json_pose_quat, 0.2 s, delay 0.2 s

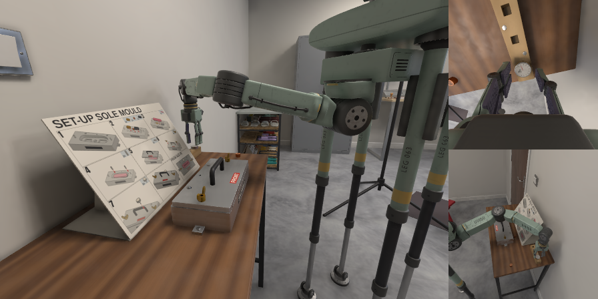R 570 -502 875, 0 0 -100, 58 -81 0, 47. Base. Camera 826 409 1109, -40 -87 -29, -90 43 -4
{"arm": {"position": [0.570, -0.502, 0.875], "rotation": [0.001, -0.952, -0.306, 0.001], "gripper": 0.047}, "base": [0.000, 0.000, 0.000]}

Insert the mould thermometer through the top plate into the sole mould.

{"arm": {"position": [0.570, -0.502, 0.868], "rotation": [-0.002, -0.952, -0.306, 0.001]}}
